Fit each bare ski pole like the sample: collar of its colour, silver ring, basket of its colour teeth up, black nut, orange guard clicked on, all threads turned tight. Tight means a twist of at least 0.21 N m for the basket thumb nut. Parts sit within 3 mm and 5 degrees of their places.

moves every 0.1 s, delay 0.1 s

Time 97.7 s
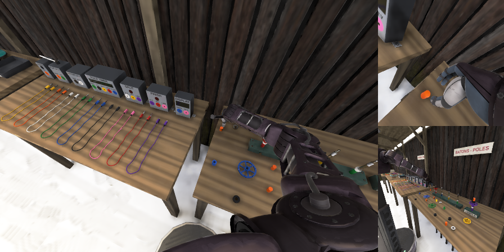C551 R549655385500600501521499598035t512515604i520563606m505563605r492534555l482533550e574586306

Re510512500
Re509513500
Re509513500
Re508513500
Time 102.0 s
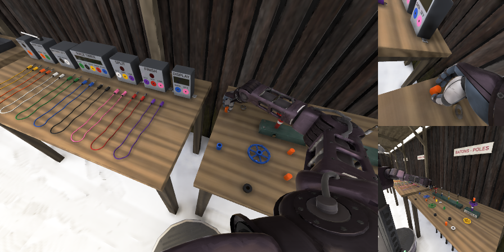C551 R548628385500600501478499598023t512521605i520556606m505558605r492534555l482533550e586573304

R499500499t500505500i500494500m500494500
Rt500506500i500494500m500494500
Rt500504500i500493500m500494500
Rt501505499i499497499m500498499
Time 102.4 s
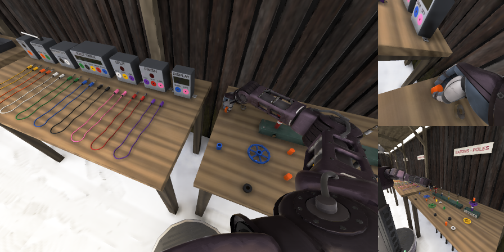C551 R548629385500600501478499598013t512525605i520550606m505552606r492534555l482533550e586573304

Rt501511496i499496498m500497497r500500498l501500499
Rt502517494i498495497m500495496l501500498
Ri498494497m500494497r500500497
Ri498491497m500492497l501500498
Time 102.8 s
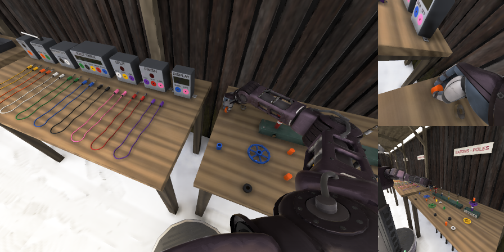C551 R548629385500600501478499598011t512527605i520549606m505551606r492534555l482533550e586573304

Rr500500498l500500498
Rr500500498
R500497499500499500500m499492497r500500498l500500498
R504490496500497500500
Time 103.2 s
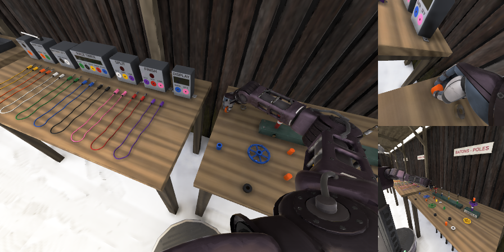C551 R548629385500600501478499598009t512528604i521549606m506551605r492533552l482533547e586573304

R509480493500495500500r500500498l500501498
R518471486500494500500
R526465481500494500500
R532462477500494500500r500501498l500501498
